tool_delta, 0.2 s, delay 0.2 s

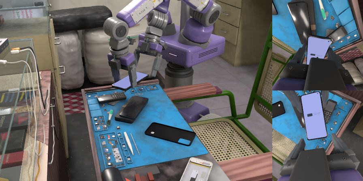R 18 491 1139, -29 87 -41, -81 0 59, 94. L -55 490 1039, 10 98 14, -81 0 59, 72. Camera 1239, -1 46 89, 100 3 0

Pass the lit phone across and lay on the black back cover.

R480549473500500500501 L531460496505500529480
